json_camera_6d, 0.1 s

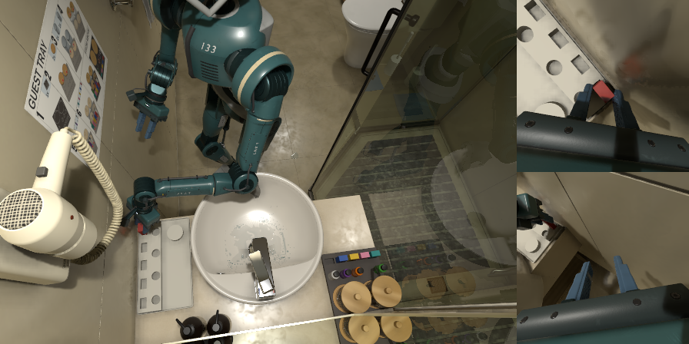R -400 -141 1076, -44 79 43, -79 -57 24, 35. L -399 185 1057, -31 64 71, -72 -64 27, 33. Base. Camera 1912, 3 -42 -91
{"right": {"position": [-0.400, -0.141, 1.076], "rotation": [-0.436, 0.233, -0.869, -0.786, -0.570, 0.241], "gripper": 0.035}, "left": {"position": [-0.399, 0.185, 1.057], "rotation": [-0.624, 0.426, -0.656, -0.718, -0.643, 0.266], "gripper": 0.033}, "base": [0.000, 0.000, 0.000]}

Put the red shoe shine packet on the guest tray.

{"right": {"position": [-0.400, -0.141, 1.076], "rotation": [-0.436, 0.233, -0.869, -0.786, -0.570, 0.241], "gripper": 0.035}, "left": {"position": [-0.398, 0.179, 1.042], "rotation": [-0.624, 0.426, -0.655, -0.718, -0.643, 0.265], "gripper": 0.030}, "base": [0.000, 0.000, 0.000]}
